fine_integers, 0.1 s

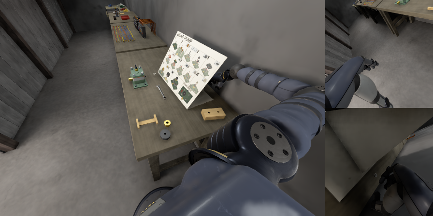R 350 -757 922, 0 -33 -94, 100 -8 3, 13, tips 18 28 107, 18 67 108, 6 44 74, -10 40 66, -22 39 60. L 400 398 1093, 0 0 -100, -87 50 0, 96, tips 15 12 123, 21 -106 124, 4 -106 125, -13 -107 122, -28 -104 102. Base. Head -42 48. Camera 109 -53 1418, 50 -45 -74, -67 -74 0
34977,-75734,92231,21216,19443,-3333,1262,1791,2759,10659,1754,6656,10792,576,4386,7428,-981,3994,6622,-2151,3905,5980,40012,39833,109340,-15757,27176,-52,9600,1509,1201,12308,2107,-10566,12423,401,-10620,12530,-1251,-10690,12154,-2811,-10437,10221,0,0,0,-7320,8379

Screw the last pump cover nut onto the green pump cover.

38082,-77309,90754,20436,19811,-3480,1273,1783,2790,10624,1746,6694,10787,569,4390,7442,-982,3997,6636,-2081,3890,5917,39996,39860,109338,-15759,27177,-50,9600,1509,1201,12308,2107,-10565,12424,401,-10619,12530,-1251,-10691,12154,-2811,-10437,10222,-1,0,-1,-7312,8381
